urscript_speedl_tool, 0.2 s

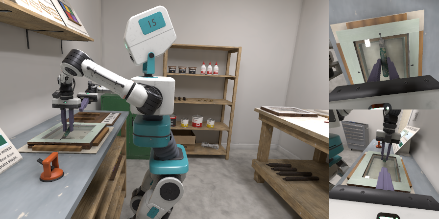R -513 277 1204, 5 39 -92, -100 0 -5, 0. L -504 345 1006, -1 100 0, -100 -1 -5, 22. Base. Camera 412, 1 21 98, 100 -4 0

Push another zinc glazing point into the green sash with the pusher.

speedl(in_tool([0.000, 0.003, 0.162, 0.00, 0.02, -0.01]), a=5) # right
rq_move(255) # right
speedl(in_tool([0.035, 0.002, 0.007, 0.02, 0.07, 0.01]), a=5) # left
rq_move(255) # left
set_base([0.000, -0.001, 0.00])
